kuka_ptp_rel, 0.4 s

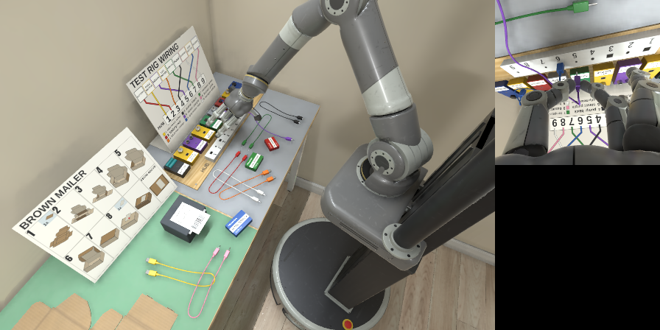R joints 16 40 14 113 -36 2 -62, 682 -17 904, 46 8 -88, -1 100 8, 5, tips 0 -15 175, 30 94 177, 0 13 177, -30 95 176. Torso joints 813. Base. Camera 64 595 1777, 37 -44 -82, -76 -65 0

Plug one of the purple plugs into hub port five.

PTP_REL {A1 19.48, A2 7.98, A3 19.76, A4 -3.85, A5 -2.17, A6 10.17, A7 -30.53}
GRIP(0.0)
